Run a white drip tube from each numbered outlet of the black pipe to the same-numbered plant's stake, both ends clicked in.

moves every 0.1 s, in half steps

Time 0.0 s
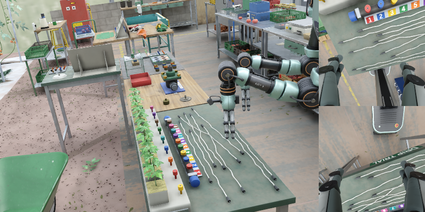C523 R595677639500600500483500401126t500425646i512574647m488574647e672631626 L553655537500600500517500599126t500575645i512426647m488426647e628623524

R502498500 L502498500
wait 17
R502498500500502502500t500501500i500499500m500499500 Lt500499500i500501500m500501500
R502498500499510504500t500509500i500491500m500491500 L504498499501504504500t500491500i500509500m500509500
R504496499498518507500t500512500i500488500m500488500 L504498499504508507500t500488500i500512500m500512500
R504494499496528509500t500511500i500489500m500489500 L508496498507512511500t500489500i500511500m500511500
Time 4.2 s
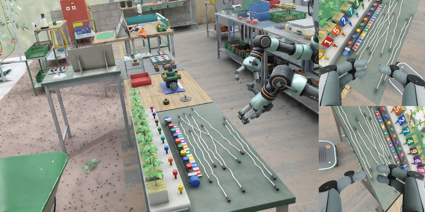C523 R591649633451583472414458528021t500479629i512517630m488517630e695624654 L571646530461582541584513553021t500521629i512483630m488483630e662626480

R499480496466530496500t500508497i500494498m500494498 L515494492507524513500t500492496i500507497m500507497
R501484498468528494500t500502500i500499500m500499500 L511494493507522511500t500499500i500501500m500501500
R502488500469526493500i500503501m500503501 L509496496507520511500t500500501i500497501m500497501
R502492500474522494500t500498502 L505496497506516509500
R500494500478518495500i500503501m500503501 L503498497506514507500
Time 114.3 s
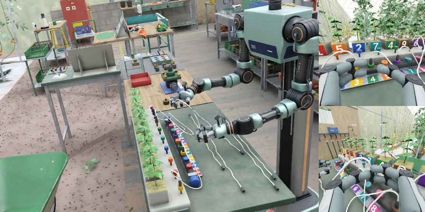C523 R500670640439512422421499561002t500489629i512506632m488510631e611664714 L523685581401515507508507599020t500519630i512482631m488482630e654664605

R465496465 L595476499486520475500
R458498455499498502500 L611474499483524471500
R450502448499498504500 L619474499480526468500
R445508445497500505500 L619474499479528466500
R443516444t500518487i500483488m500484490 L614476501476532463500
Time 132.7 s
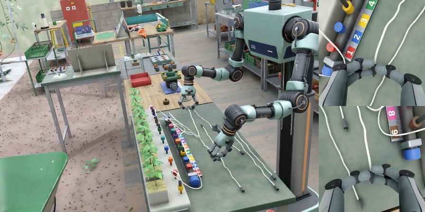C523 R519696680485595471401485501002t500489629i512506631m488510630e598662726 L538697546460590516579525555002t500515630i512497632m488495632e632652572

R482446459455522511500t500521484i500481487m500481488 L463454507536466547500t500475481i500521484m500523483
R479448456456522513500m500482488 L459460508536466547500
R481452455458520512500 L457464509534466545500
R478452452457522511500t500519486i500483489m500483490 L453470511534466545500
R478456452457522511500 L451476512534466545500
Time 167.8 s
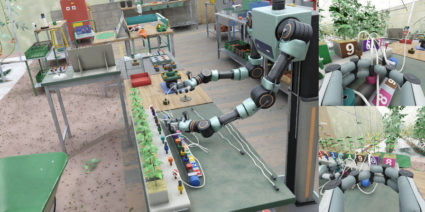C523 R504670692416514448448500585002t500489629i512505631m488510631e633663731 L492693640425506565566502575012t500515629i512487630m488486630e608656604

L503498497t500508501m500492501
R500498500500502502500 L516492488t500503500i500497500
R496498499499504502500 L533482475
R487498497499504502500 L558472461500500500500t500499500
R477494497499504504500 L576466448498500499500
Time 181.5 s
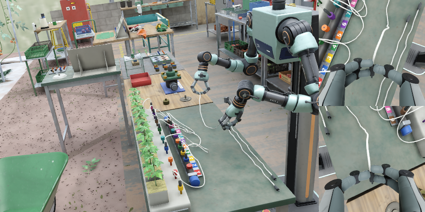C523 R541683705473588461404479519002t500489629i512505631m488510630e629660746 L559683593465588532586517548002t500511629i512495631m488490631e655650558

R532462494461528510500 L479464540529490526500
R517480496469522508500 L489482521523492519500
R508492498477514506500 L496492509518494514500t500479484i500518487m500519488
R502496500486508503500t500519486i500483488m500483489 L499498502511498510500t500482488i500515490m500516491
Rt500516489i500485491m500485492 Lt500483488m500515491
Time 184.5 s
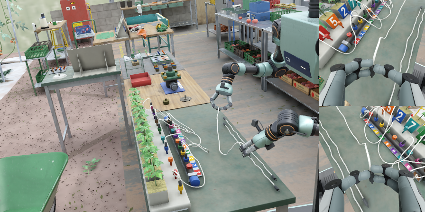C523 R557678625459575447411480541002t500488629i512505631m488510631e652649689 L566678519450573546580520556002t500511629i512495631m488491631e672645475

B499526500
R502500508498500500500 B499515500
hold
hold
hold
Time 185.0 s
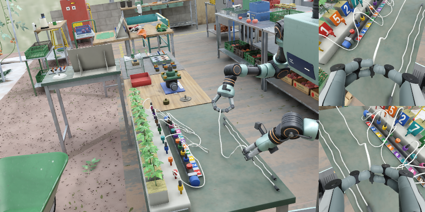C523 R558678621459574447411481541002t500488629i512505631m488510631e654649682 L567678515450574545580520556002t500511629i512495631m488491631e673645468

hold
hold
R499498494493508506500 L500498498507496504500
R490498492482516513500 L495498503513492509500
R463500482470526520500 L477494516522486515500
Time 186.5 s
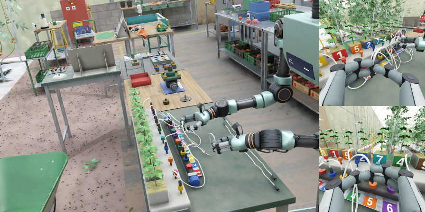C523 R506682598410510458457496590001t500489629i512505631m488510631e638664630 L536672533417526550553506585002t500511629i512495631m488491631e664663507

R472512488489510507500t500519487i500483489m500483490 L488494509508494506500
R472518488t500517488i500485490m500485491 L488496509512492507500
R470524487499502502500 L488498509515490511500
R475522490 L492498508513492509500
R486518495 L497498505510494506500
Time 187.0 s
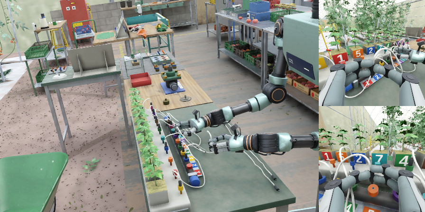C523 R499687595408506461461498592002t500489629i512505631m488510631e629662627 L532671535413515546547501588002t500511629i512495631m488491631e663664514

R496508499
R502502500
L502496501500500502500
hold
hold
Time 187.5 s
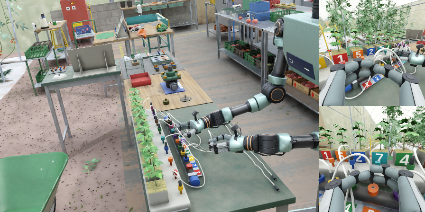C523 R499688594408506461461498592002t500489629i512505631m488510631e628662627 L533671535412513545546500589002t500511629i512495631m488491631e664664515

L502498500
hold
R502500501
R501504504496500501500
R501508504494500501500
R500510502
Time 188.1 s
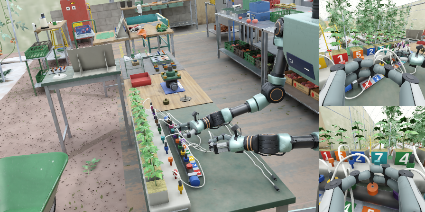C523 R498690595408505461461500592002t500489629i512505631m488510631e627662627 L533671535412513545546500589002t500511629i512495631m488491631e664664515

R502512501
R502512501
R503514503501500498500
R505518503
R505520503t500519486i500483488m500483489
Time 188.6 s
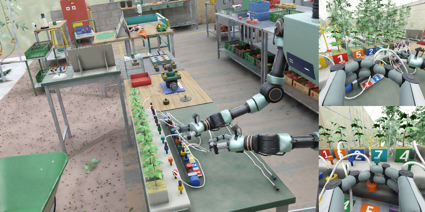C523 R499692595408505461461500592002t500489630i512505631m488510631e626661628 L533671535412513545546500589002t500511629i512495631m488491631e664664515

R505518503501500498500t500521484i500481487m500481488
Rt500523482i500479485m500480486
hold
hold
R505524505
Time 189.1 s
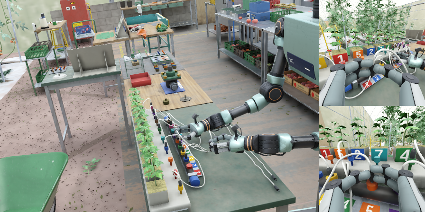C523 R498693595408505460460500592001t500489630i512505631m488510631e625661628 L533671535412513545546500589002t500511629i512495631m488491631e663664515

R507532504503500495500
R508538506
R508538506505502495500
hold
R508536506
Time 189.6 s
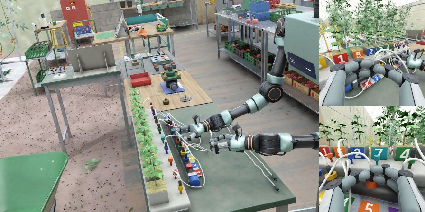C523 R499694595408505461461498592001t500489630i512505631m488509631e624661628 L533670535412513545546500589002t500511629i512495631m488491631e663664515

R505524505499500496500
R502510501498500499500
R502502500498500499500
R500494500498500500500
R500492500
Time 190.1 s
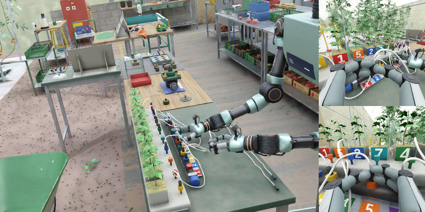C523 R499694595408505460460500592001t500489630i512505631m488510631e625661628 L533671535412513545546500589002t500511629i512495631m488491631e663664515

hold
hold
hold
R500494498
R500496498t500517487i500488490m500486490
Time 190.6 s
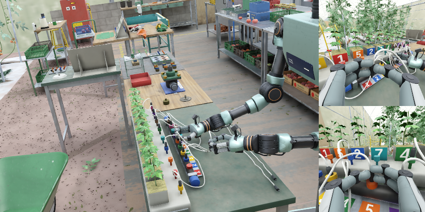C523 R498694595408504460460500592001t500489630i512504631m488510631e626661628 L533671535412513545546500589002t500511629i512495631m488491631e664664515

Rt500503496i500502496m500498496
Rt500493500i500512499m500507499
Rt500491501i500513500m500508500
R505494503t500491502i500513501m500508501
R523488511t500496501i500506501m500507501 L499498502
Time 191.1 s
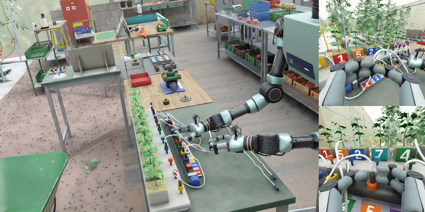C523 R499693595408504460460500592020t500480630i512518630m488517630e626661627 L533671535412513545546500589002t500511629i512495631m488491631e664664515

R545478522i500501500m500506501 L493498504500498502500
R565474529501498498500t500501499m500502500 L481496505500496502500
R574470533503496497500m500499500 L473494507501494504500
R562474528507494496500m500498500 L471496507
R549480523511490493500m500498500 L474498504499496502500
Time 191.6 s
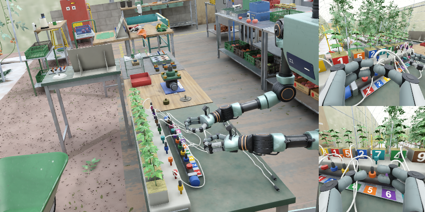C523 R514686602410509458457497590021t500481629i512518630m488519631e643664633 L526670536410511543543500590002t500511629i512495631m488491631e659664518

R546484521516486490500 L470498503
R556484525518484489500 L464498505500496500500
R573478536523480486500 L449496511500496502500
R589472544529474483500 L433498514501494504500
R603472551535470477500 L417504516499494504500
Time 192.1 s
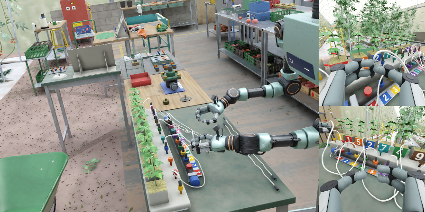C523 R531682609420528447442487581020t500481629i512518630m488518631e657662650 L514670538409509539540501592002t500511629i512495631m488491631e647664522

R608472552539466474500 L407510517499494504500t500482487i500516489m500516490
R600476547543464473500 L405518515501492504500t500480485i500517488m500518489
R581480538541464473500 L415526515501492504500t500478483i500519486m500519487
R556484525534470477500 L439530511t500477482i500520485m500520486
R534490514529476483500 L460530506
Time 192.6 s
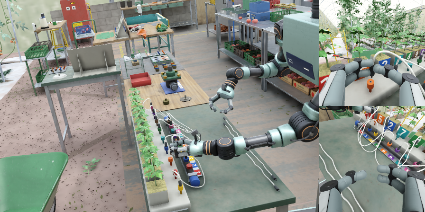C523 R555678621450566444416479551020t500481629i512518630m488518631e658647684 L490676543406506534535502594001t500511629i512495631m488490631e625658524

R517492504521480486500 L480526503t500479483i500519486m500519487
R508494500514486490500 L492518500t500481487i500516489m500517490
L498508500t500483488i500515490m500516491
hold
R502498500500500500500 L502498500
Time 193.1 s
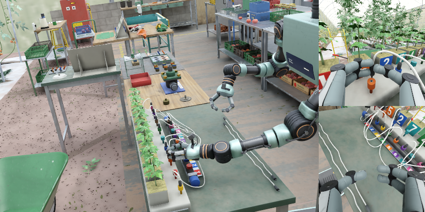C523 R557677621458573446411480542020t500481629i512518630m488518631e653647684 L488680544406506534535502594002t500511630i512495631m488491631e620655524

hold
hold
L500504498500498502500
L496510499
L496510499
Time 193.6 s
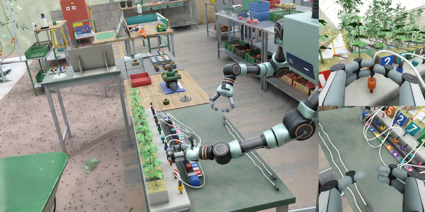C523 R557677621458573447411480542020t500481629i512518630m488518631e653648684 L487682544406505534534502594002t500511630i512495631m488491631e619655524

L501508498
L514504497
L521498495
L521498493
L517498494500500502500
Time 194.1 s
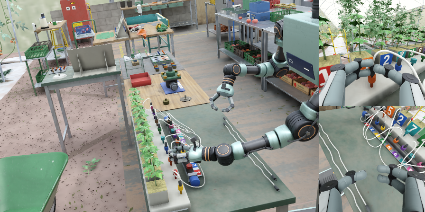C523 R557677621458573446411480542020t500481629i512518630m488518631e653648684 L490683543406505533534503594002t500511630i512495631m488491631e621656524

hold
hold
L494494501
L488490503
L486484503t500482487i500516489m500516490
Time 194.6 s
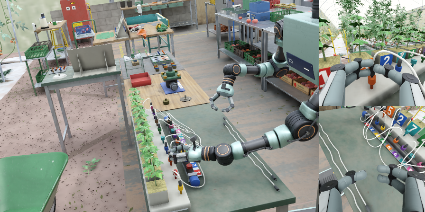C523 R557677621458573446411480542020t500481629i512518630m488518631e653648684 L489682543406505534534503594002t500511630i512495631m488491631e621656524

L490484502t500483488i500515490
hold
hold
hold
L502500500
L502504500
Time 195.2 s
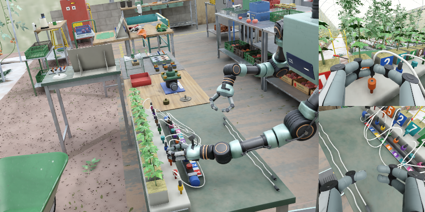C523 R557677621458573446411480542020t500481629i512518630m488518631e653648684 L488681543406505534534503594002t500511630i512495631m488491631e619655524

L502508500498500500500
L504510499
L504510499
L503512497
L503516497
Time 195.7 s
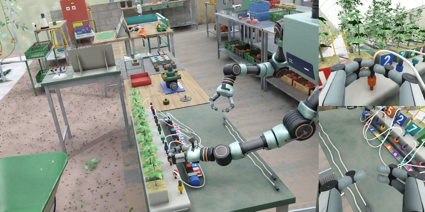C523 R557677621458573446411480542020t500481629i512518630m488518631e653648684 L488683543406505533534504594002t500511630i512495631m488491631e618655524

L505520497500500498500t500482487i500516489
L505520497t500480484i500518487m500518488
L505518497499500496500t500478483i500519486m500520487
Lt500477482i500520485m500521486
hold
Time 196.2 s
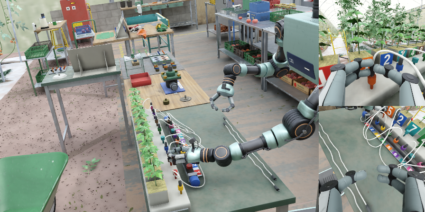C523 R557677622458573446411480542020t500481629i512518630m488518631e653648684 L488684543406505534534504594001t500511630i512495631m488491631e617654523

hold
L507524494
L507534494497500497500
L509540494497500495500
L508540492
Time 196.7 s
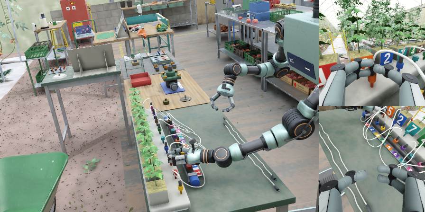C523 R557677622458573446412480542020t500481629i512518630m488518631e653648684 L488685543406505534535505594001t500511630i512495631m488491631e616653523

L508542492498498492500
L509538494498498492500
L507526496499498496500
L503510497502500500500
L502500500502500500500
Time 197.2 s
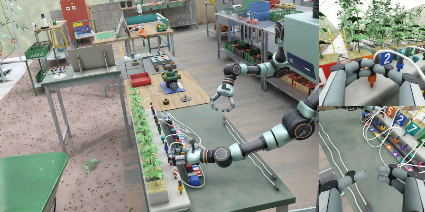C523 R557677622458573446411480542020t500481629i512518630m488518631e653648684 L488685543406505534534504594001t500511630i512495631m488491631e617654523

L500492500502500501500
L500492500
L500492500
hold
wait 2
L500494500t500483487i500513490m500514490
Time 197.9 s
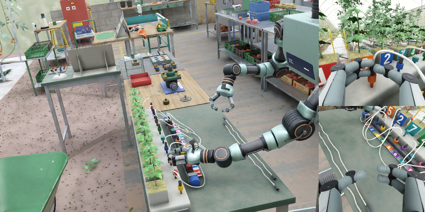C523 R557677621458573446411480542020t500481629i512518630m488518631e653648684 L488685543406505534534503594001t500511630i512495631m488491631e618654523

R502498500 Lt500496495i500498496m500502496
Lt500506499i500488499m500492499
Lt500508500i500487499m500491499
R502498500502500500500 L504492499t500509502i500488501m500491501
R502498500506496499500 L515488494t500505502i500494501m500495501
